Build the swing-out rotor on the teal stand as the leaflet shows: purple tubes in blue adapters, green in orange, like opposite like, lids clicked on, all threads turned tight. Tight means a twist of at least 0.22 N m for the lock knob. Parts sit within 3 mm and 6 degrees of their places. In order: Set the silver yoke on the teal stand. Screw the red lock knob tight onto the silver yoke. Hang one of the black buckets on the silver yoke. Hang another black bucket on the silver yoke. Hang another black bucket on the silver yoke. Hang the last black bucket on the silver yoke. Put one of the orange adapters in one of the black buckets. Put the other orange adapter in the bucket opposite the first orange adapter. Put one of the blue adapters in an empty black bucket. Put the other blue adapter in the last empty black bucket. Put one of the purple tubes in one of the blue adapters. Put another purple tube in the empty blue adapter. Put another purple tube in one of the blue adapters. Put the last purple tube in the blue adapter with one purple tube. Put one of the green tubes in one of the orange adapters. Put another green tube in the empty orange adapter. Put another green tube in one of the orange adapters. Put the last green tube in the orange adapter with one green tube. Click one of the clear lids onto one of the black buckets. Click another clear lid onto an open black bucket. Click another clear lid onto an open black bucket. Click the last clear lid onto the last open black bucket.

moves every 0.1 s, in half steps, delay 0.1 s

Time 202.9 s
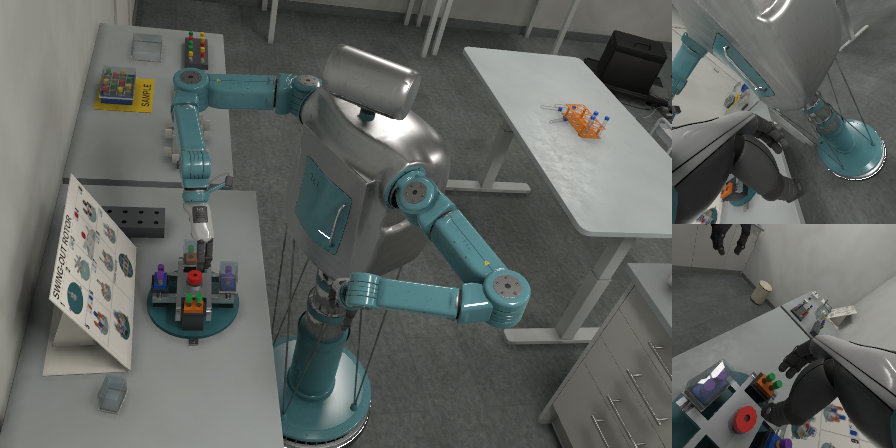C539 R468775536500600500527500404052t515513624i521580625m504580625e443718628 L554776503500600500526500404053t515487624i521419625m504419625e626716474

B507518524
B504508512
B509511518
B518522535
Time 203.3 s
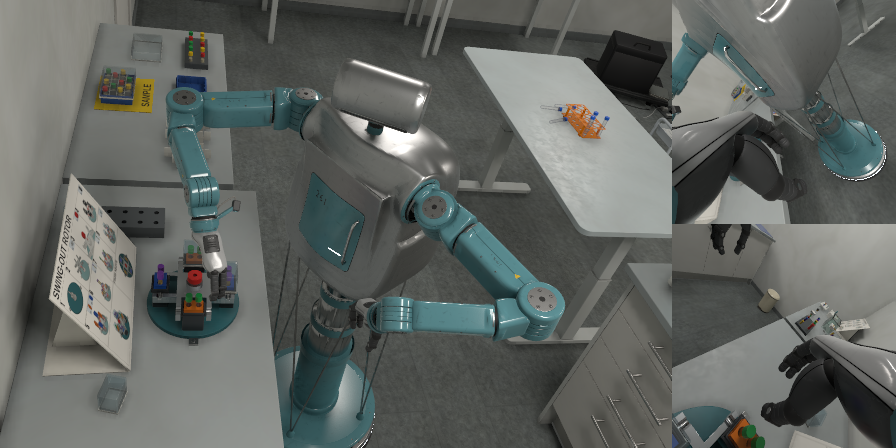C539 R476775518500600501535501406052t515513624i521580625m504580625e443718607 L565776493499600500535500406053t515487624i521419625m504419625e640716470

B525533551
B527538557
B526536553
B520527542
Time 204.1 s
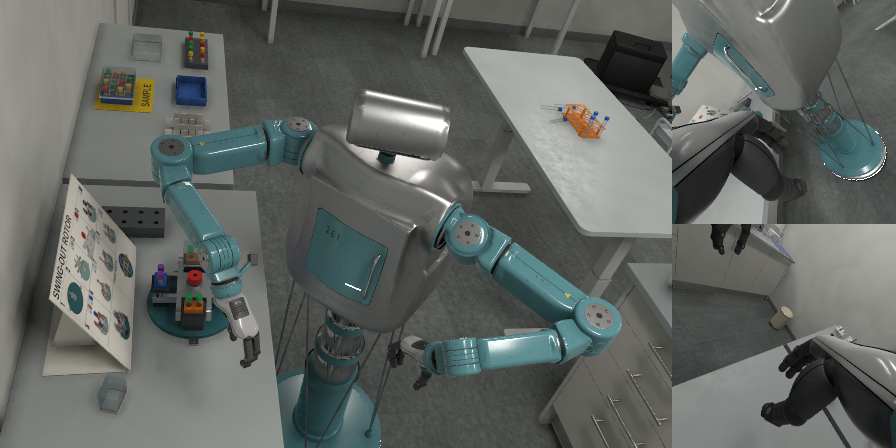C539 R497775475499600501555501416052t515513624i521580625m504580625e444718555 L589776470499600500554501416053t515487624i521419625m504419625e666716464

hold
hold
hold
hold
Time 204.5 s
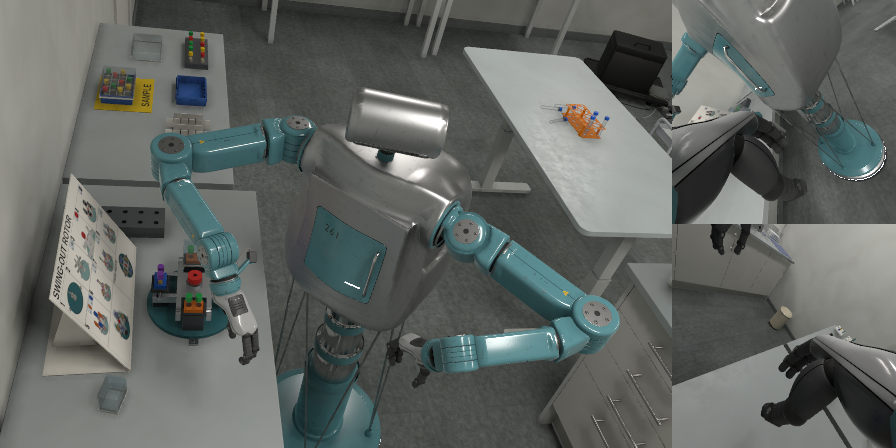C539 R496775476500600500555500416052t515513624i521580625m504580625e444718556 L588776471500600500554500416053t515487624i521419625m504419625e666716465

R477510497500506500500t500498501i500503501m500503500
R452520493500514500500t500492501i500509501m500509500
R423532491500522500500t500490500i500510500m500510500
R403538488500528500500
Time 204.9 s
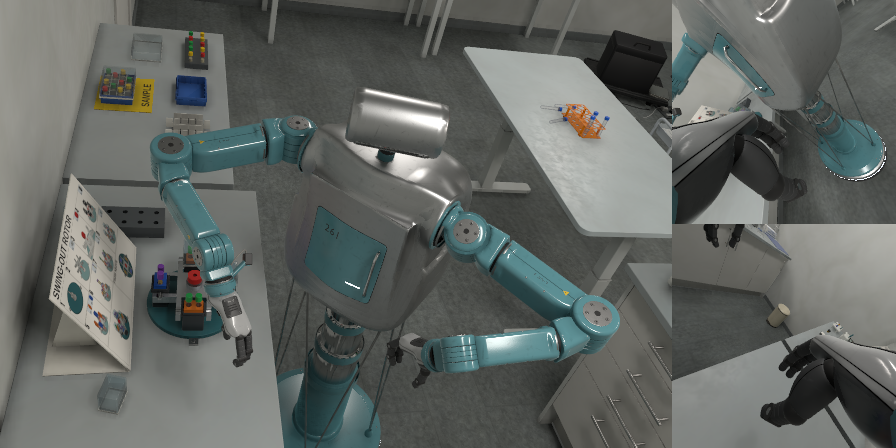C539 R489778475500600500549500413061t515509625i521585626m504585626e443720559 L588776471500600500554500416053t515487624i521419625m504419625e666716465

R391544487500532500500
R389546487500534500500
R389546487499534502500e497516513
R387546486499534502500e501514506
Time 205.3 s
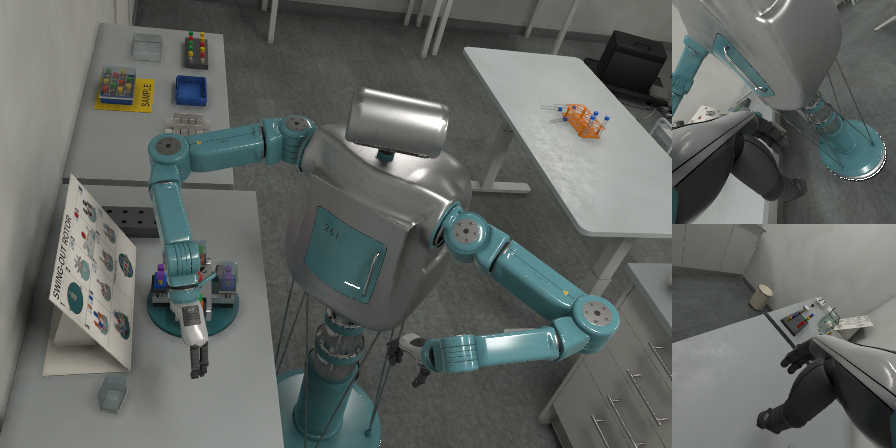C539 R470786473500600501530500405072t515503624i521590625m504590625e442723563 L588776471500600500554500416053t515487624i521419625m504419625e666716465

R387546486499532502500e504518498
R389546487499532502500
R391546487499532502500
R400542486499530502500
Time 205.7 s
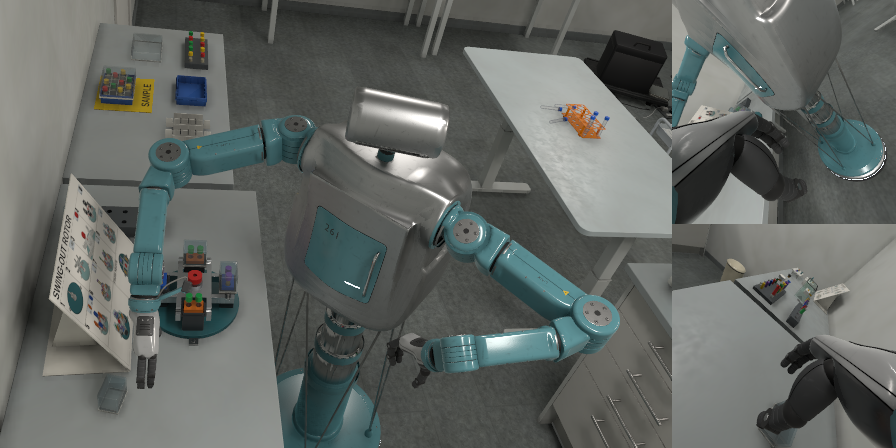C539 R446796470500600500507500400072t515503624i521590625m504590625e443727563 L588776471500600500554500416053t515487624i521419625m504419625e666716465

R423538488499524502500
R451532492500516500500
R475520496
R492510497499502502500
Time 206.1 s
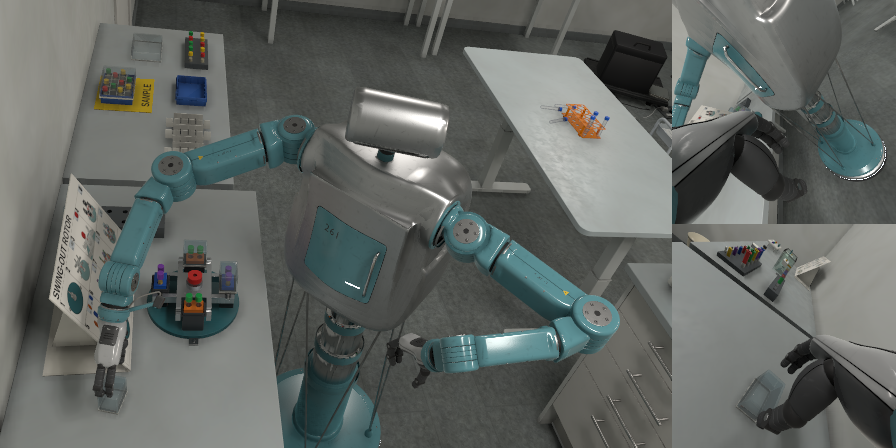C539 R429804468501600500489500401072t515503624i521590625m504590625e446733558 L588776471500600500554500416053t515487624i521419625m504419625e666716465

hold
R503502500
hold
hold
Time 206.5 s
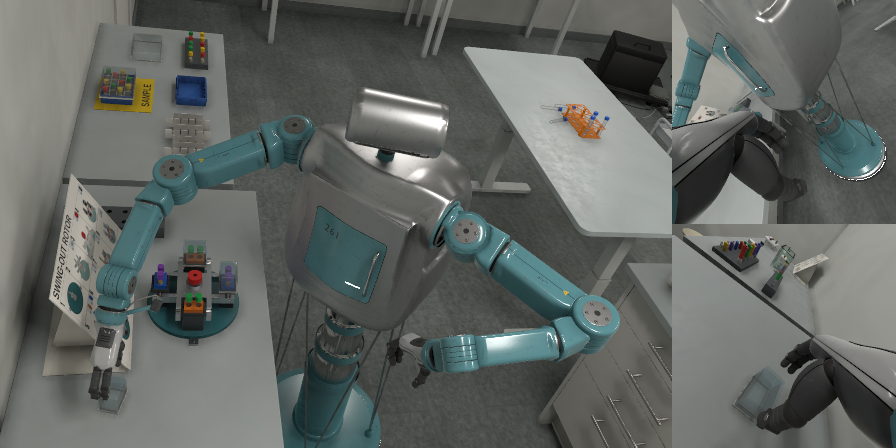C539 R428805468500600500489500401072t515503624i521590625m504590625e446733558 L588776471500600500554500416053t515487624i521419625m504419625e666716465

R502510497
R504518495
R504528495
R501534498500498500500t500505500i500497500m500497500
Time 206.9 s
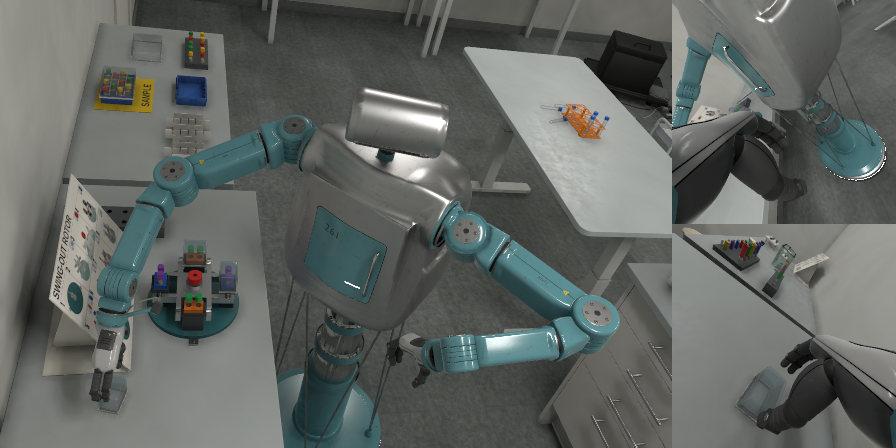C539 R429807467500600500489500401072t515503624i521590625m504590625e447735557 L588776471500600500554500416053t515487624i521419625m504419625e666716465

R500540500t500511500i500491500m500492500
R500540500t500514500i500487500m500488500
R500526500t500506500i500493500m500492500
Rt500507500m500499500
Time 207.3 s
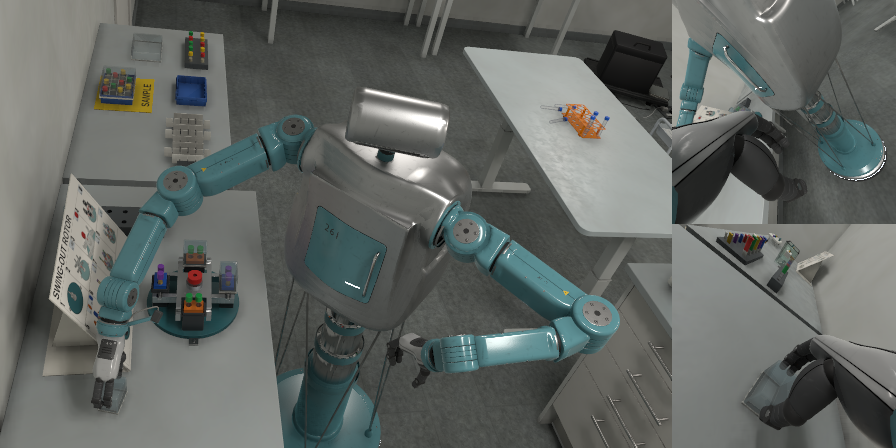C539 R429815467500600500489500401057t515510624i521583625m504583626e451740554 L588776471500600500554500416053t515487624i521419625m504419625e666716464

R500508503t501520498i499491499m500498499
Rt502531495i499484498m500494498
Ri499483498m500492498
Rt503531493i500481497m500490498
Rt503531494
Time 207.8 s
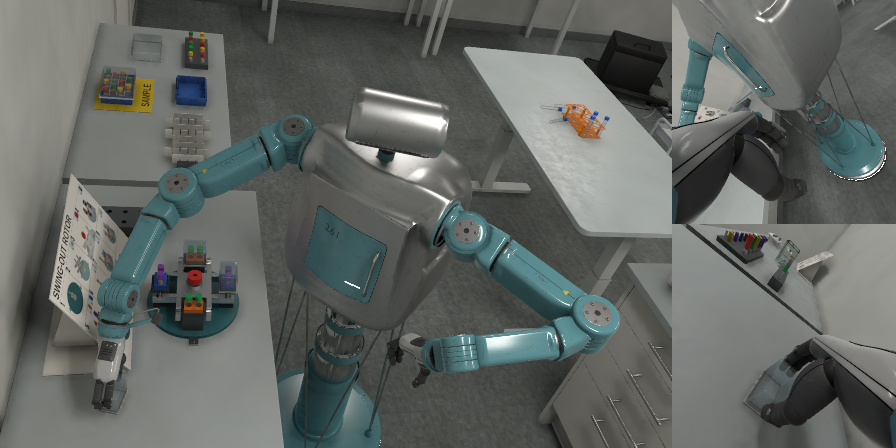C539 R429815467500600500489500401055t515512624i521582625m504583625e451740554 L588776471500600500554500416053t515487624i521419625m504419625e666716464

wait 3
R500482500
R500454503e478464516
R500418513e463442532
R505398529500498500500
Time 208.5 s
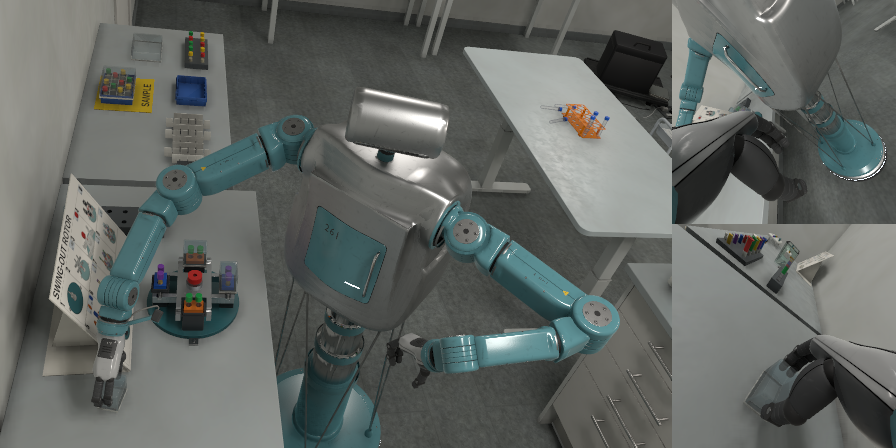C539 R429811467500600500490500401055t515512624i522582625m504583625e448737555 L588776471500600500554500416053t515487624i521419625m504419625e666716464

R509402557500494500500
R511420584501492498500
R515444605501492498500
R516462616501490498500
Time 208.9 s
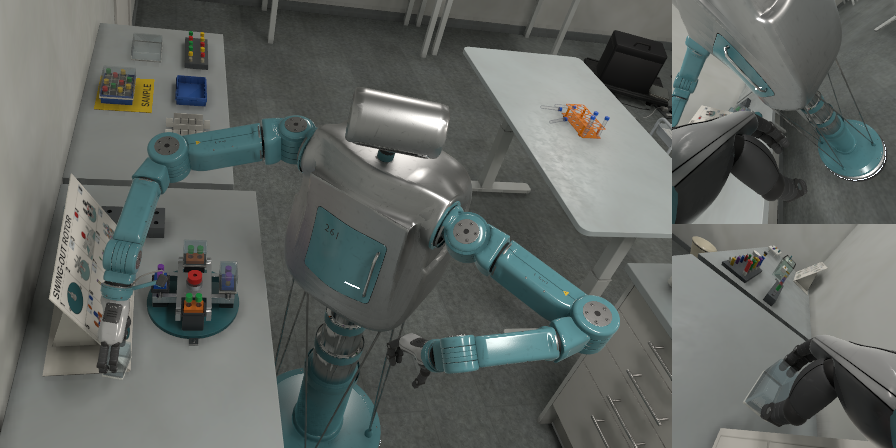C539 R431792478499600500493500400055t515512624i522582625m504583625e440725571 L588776471500600500554500416053t515487624i521419625m504419625e666716465

R518472620501488498500e494476619
R517474622501488498500e503474616
R517476622501488498500
R518478620503488500500
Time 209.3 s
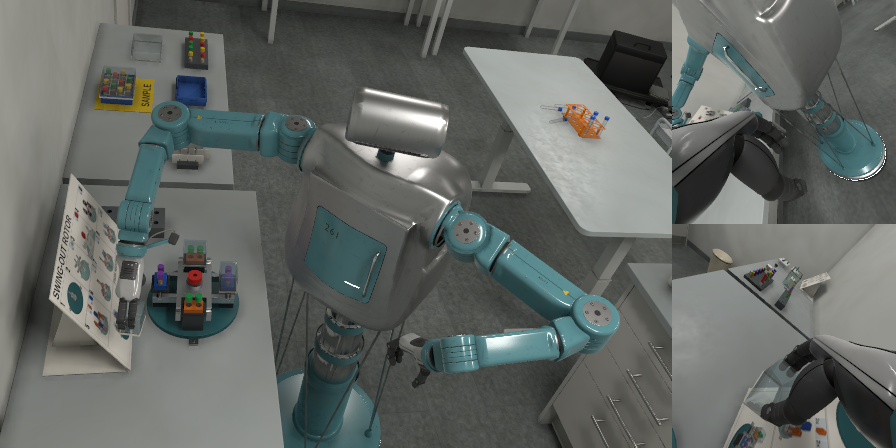C539 R434785502499600499500499400055t515512624i522582625m504583625e438719596 L588776471500600500554500416053t515487624i521419625m504419625e666716465

R518476620503490500500
R518478620501490498500
R517480615501490498500
R514486602501490498500
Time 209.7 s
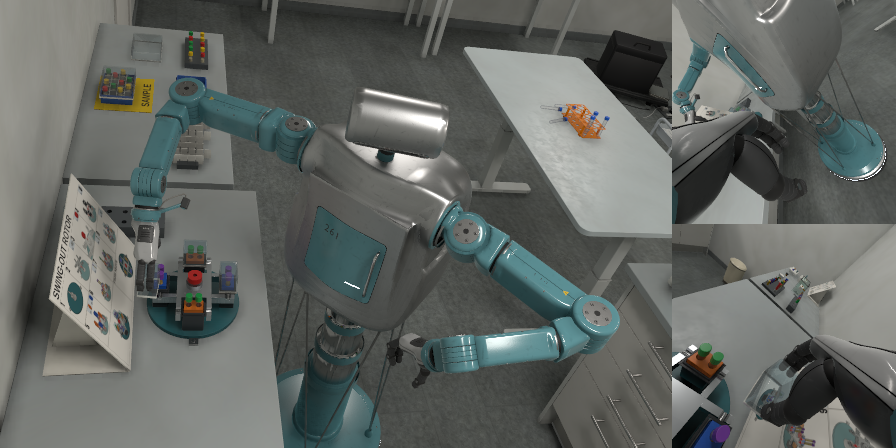C539 R438780530499600500508500400055t515512624i522582625m504583625e448715626 L588776471500600500554500416053t515487624i521419625m504419625e666716465

R509504573501492498500
R505520542
R502520517
R499512504
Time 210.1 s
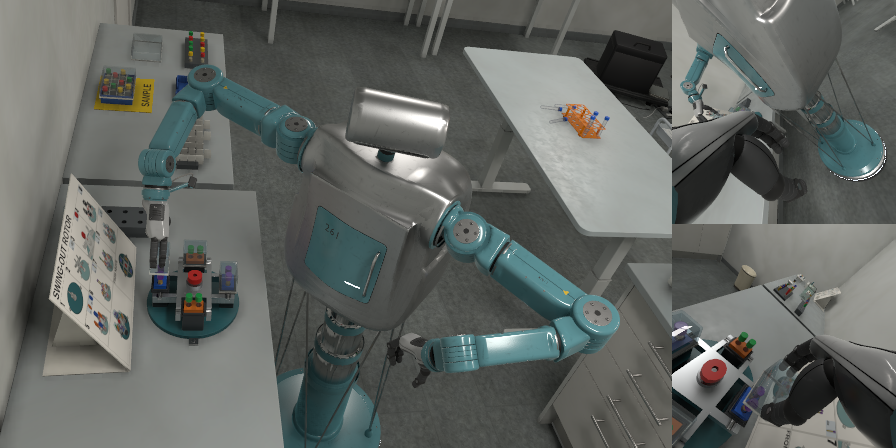C539 R440781543499600500512500401055t515512624i522582625m504583625e453713633 L588776471500600500554500416053t515487624i521419625m504419625e666716465

hold
R500502500
hold
hold
hold
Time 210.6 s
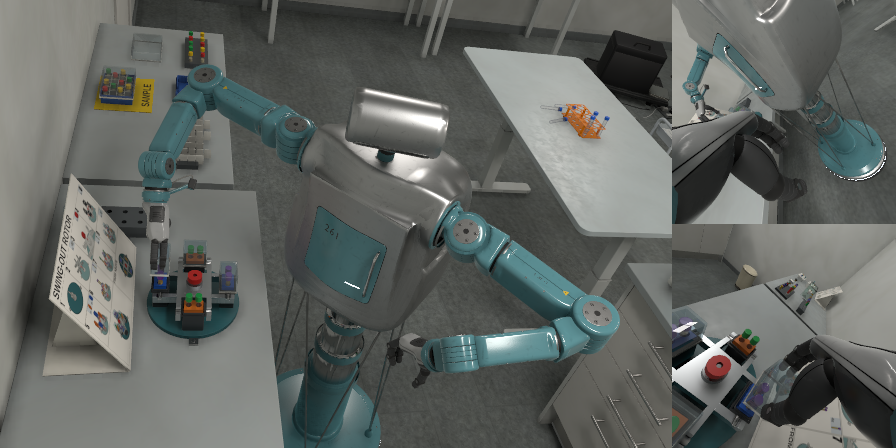C539 R440782544500600500513500401055t515512624i522582625m504583625e453713633 L588776471500600500554500416053t515487624i521419625m504419625e666716465

R500502500500496503500
R503506500500494503500
R503520500
R500536500
R500550500
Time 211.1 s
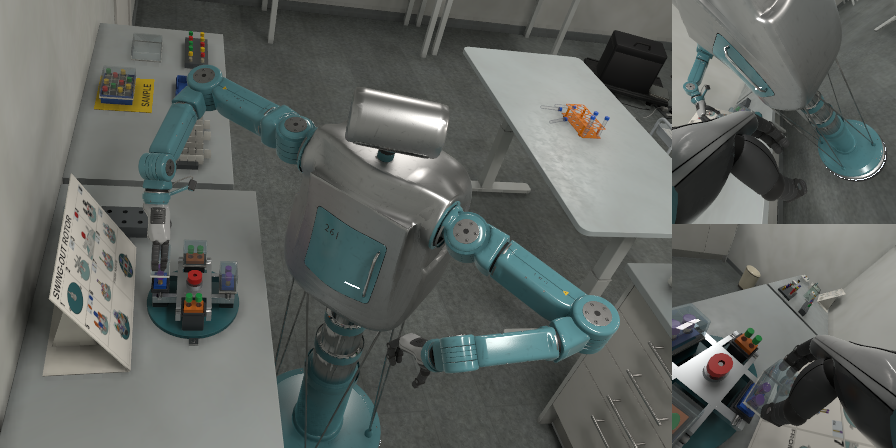C539 R441784544499600500515501401055t515512624i522582625m504583625e453714633 L588776471500600500554500416053t515487624i521419625m504419625e666716465

R500554500
R500544500
R499528502
R500514500
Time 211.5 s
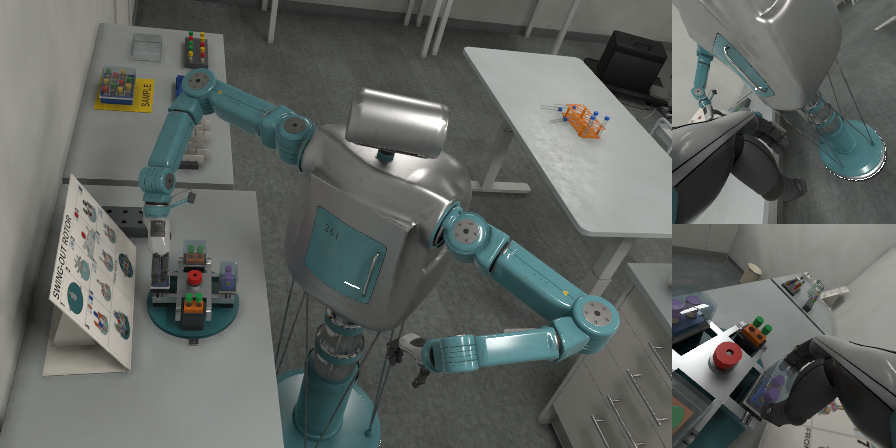C539 R441795544499600500515501401055t515512624i522582625m504583625e450715629 L588776471500600500554500416053t515487624i521419625m504419625e666716465

hold
hold
hold
R502508501
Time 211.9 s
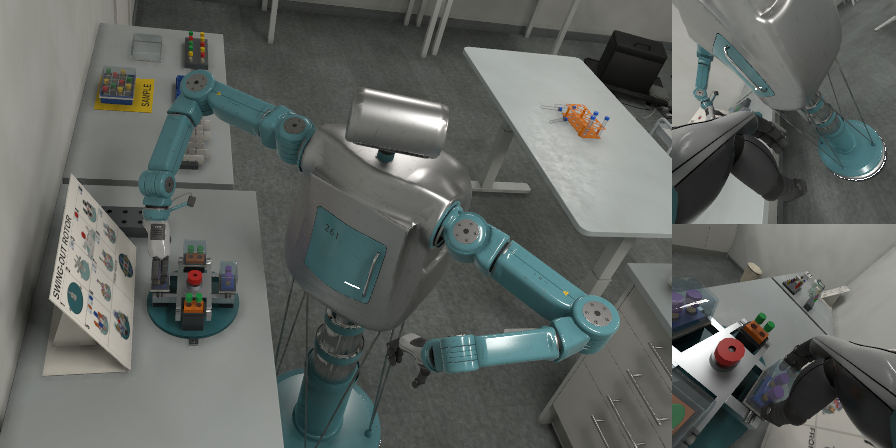C539 R441796544499600500515501401055t515512624i522582625m504583625e450716629 L588776471500600500554500416053t515487624i521419625m504419625e666716465

R500516500
R499520502
R500526503
hold
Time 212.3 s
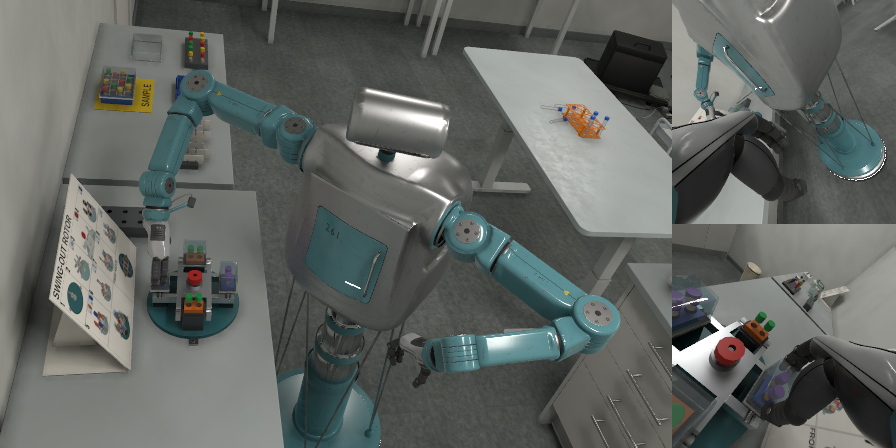C539 R441797544498600500515500401055t515512624i522582625m504582625e450716629 L588776471500600500554500416053t515487624i521419625m504419625e666716465

R500524503
hold
hold
R500512503t502524496i499486498m500493499
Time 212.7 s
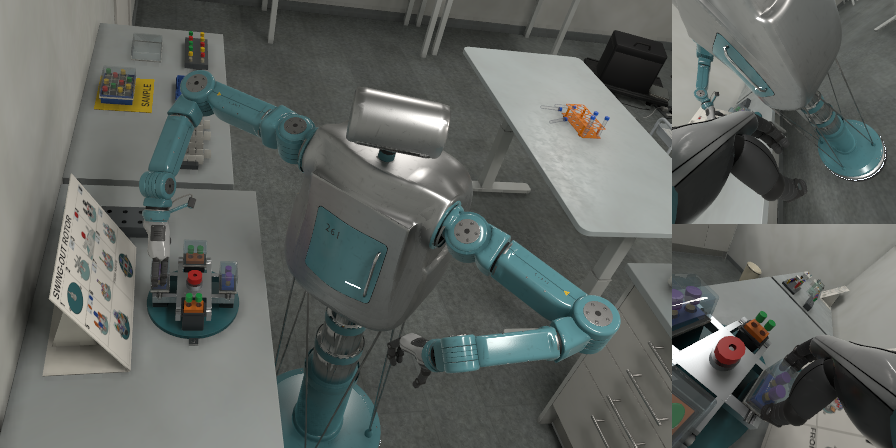C539 R441797544498600500515500401055t515512624i522581625m504582624e450716628 L588776471500600500554500416053t515487624i521419625m504419625e666716464

R500502503t500508500i500495500m500498500
R500500503t500499500i500501500m500501500
Rt500498500m500501500
Rt500498500i500501500m500501500
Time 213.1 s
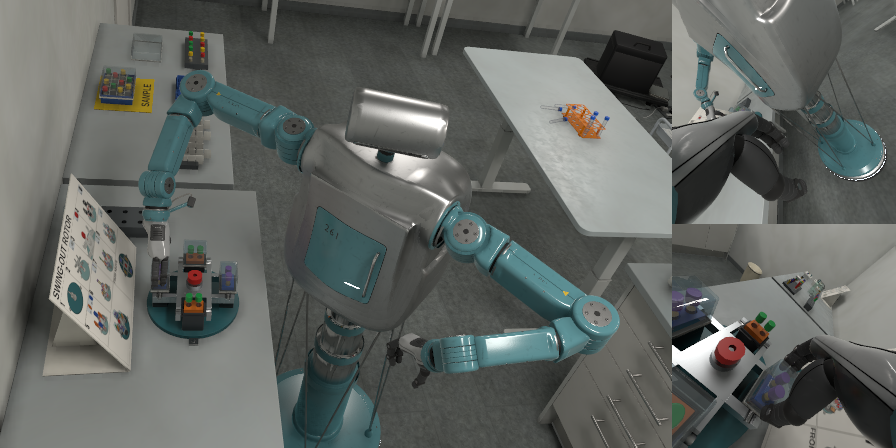C539 R441797544499600500515501401059t515510624i521584625m504584625e450716629 L588776471500600500554500416053t515487624i521419625m504419625e666716464

R500498500t500498500i500501500m500502500
R500474500t500494500i500505500m500505500
R496446505500504500500t500501500i500499501m500501501
R490420523500516500500t501508499i500494500m500497500e532486547
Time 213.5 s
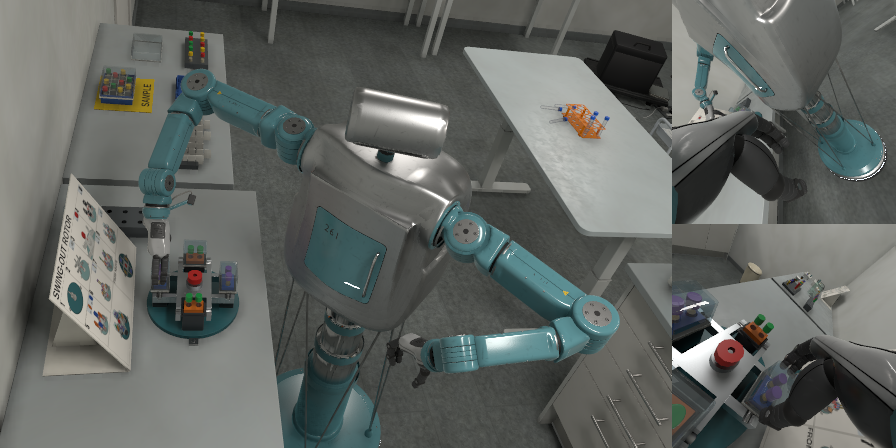C539 R440791544499600500514501401066t515506624i521587625m504588625e452714631 L588776471500600500554500416053t515487624i521419625m504419625e666716465

R482414547500532500500t501519499i499487500m501492500e553486566
R471434574500550500500t500501500i500499500m500498500
R462462592498562499500t500496500i500502500m500499500
R459486599498568499500
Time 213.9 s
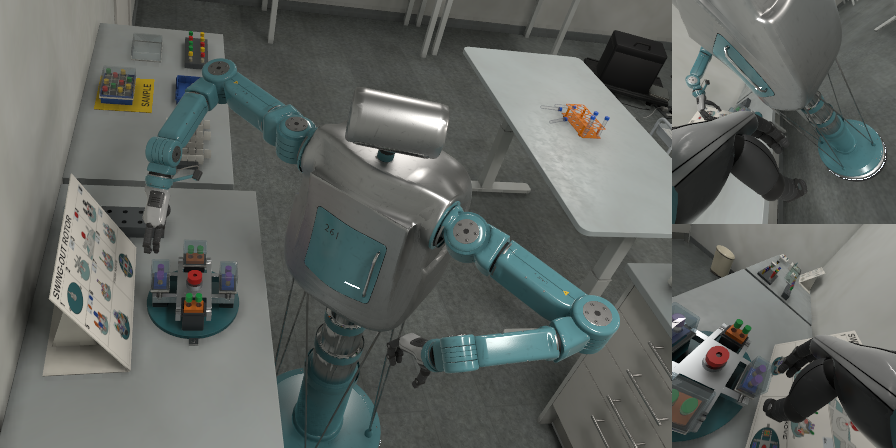C539 R436778556498600501487500401049t515517624i521579625m504582625e461712642 L588776471500600500554500416053t515487624i521419625m504419625e666716465

R456496600500568500500t500497500e577484554
R453500600500568500500e566492539
R446506600500570500500e557496531
R435514597500570500500e538504519
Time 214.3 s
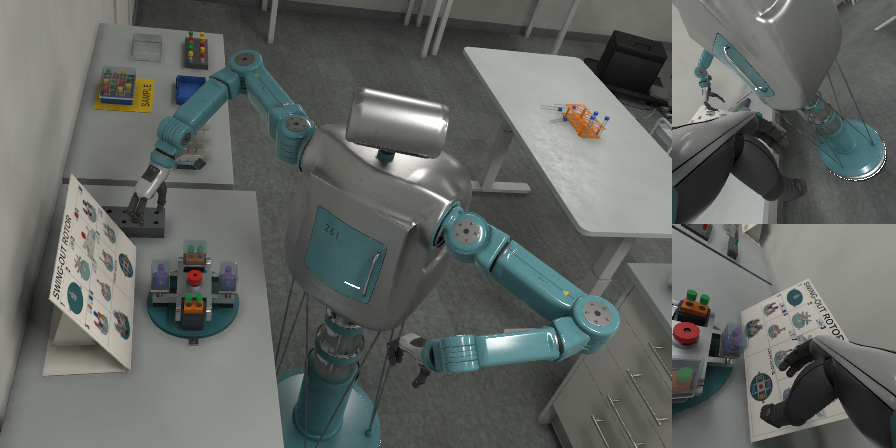C539 R426777577499600500441500419056t515511624i521582625m504583625e477709653 L588776471500600500554500416053t515487624i521419625m504419625e666716465

R425520594500568500500e518512509
R413528587501564498500e494522498
R404536578500560500500
R399546566502554501500
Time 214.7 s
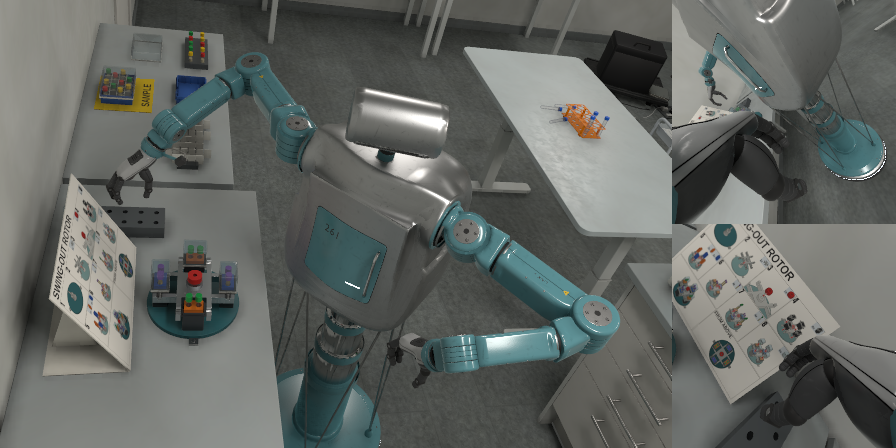C539 R410782596501600500410501456056t515511624i521582625m504583625e482711656 L588776471500600500554500416053t515487624i521419625m504419625e666716465

R393550556502548501500
R390552547502544501500
R390556541502540501500
R391556537502538501500
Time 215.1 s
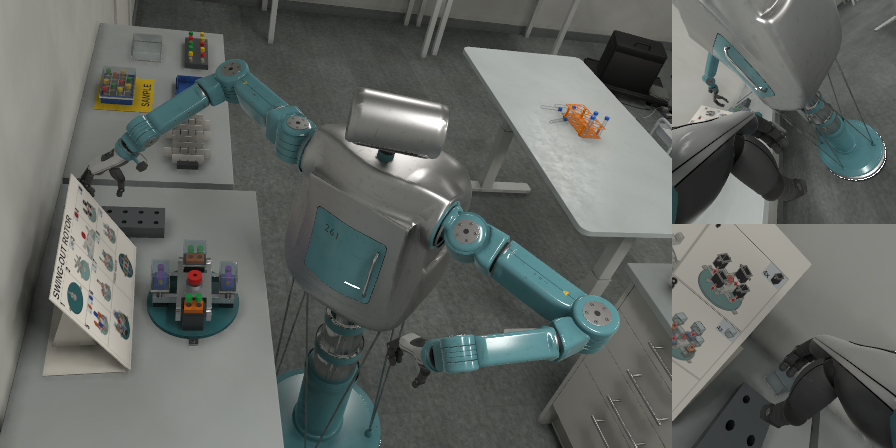C539 R385794609501600500400501492056t515511624i521582625m504583625e466715646 L588776471500600500554500416053t515487624i521419625m504419625e666716465

R395554535502536501500
R416546526502528501500
R442536516500518503500
R471522508
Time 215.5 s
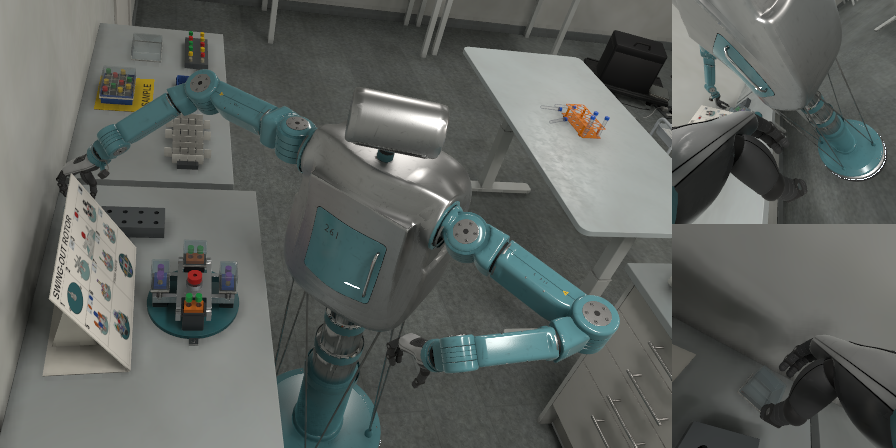C539 R369803615501600500401501512056t515511624i521582625m504583625e453717633 L588776471500600500554500416053t515487624i521419625m504419625e666716465

R489512501
R498506499502500501500
hold
hold
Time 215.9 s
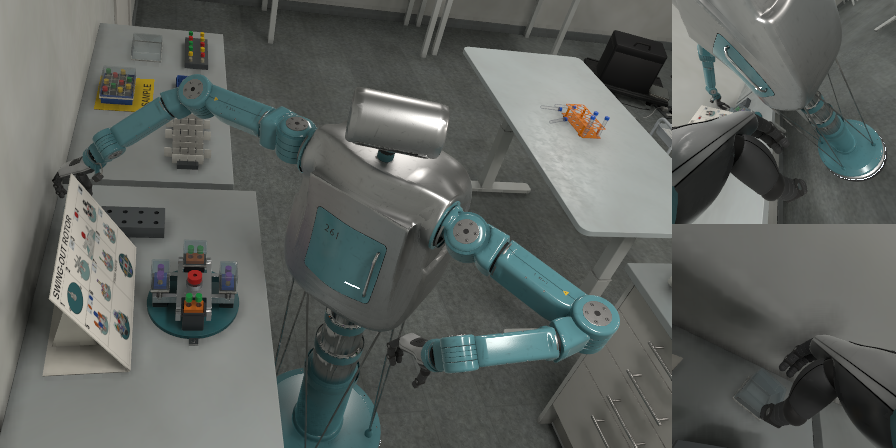C539 R367806615500600500401500514056t515511624i521582625m504583625e450718628 L588776471500600500554500416053t515487624i521419625m504419625e666716465

R498500499
hold
hold
R498520499
R498542499t500503500i500497500m500497500
